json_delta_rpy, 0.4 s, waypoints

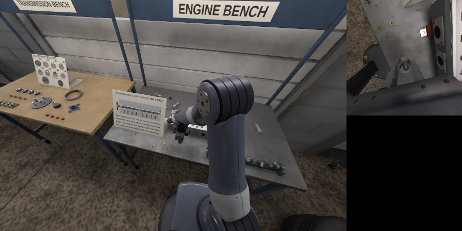R 402 222 108, 0 0 -100, 100 -1 0, 34. Base. Head 14 48. Camera 16 174 777, 64 16 -75, 25 -97 0

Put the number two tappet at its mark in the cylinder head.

{"arm": {"position": {"x": 90.4, "y": 13.9, "z": 40.5}, "rotation": {"roll": -0.1, "pitch": 0.1, "yaw": -0.1}, "grip": 0.00}, "base": {"forward": 0.1, "left": 0.2, "turn_left": 0.0}}
